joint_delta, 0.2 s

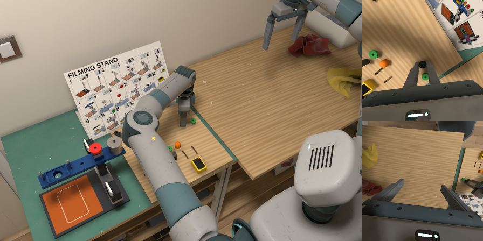R joints 123 40 -108 64 -70 105 -157, 683 -400 347, 0 0 -100, 0 100 0, 128. L joints 94 7 -105 64 100 -79 -59, 715 -1 32, 0 0 -100, 90 -43 0, 26. Torso joints 620. Camera -92 431 1123, 57 -30 -76, -44 -90 2

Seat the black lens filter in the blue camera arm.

L505503503506502496502475
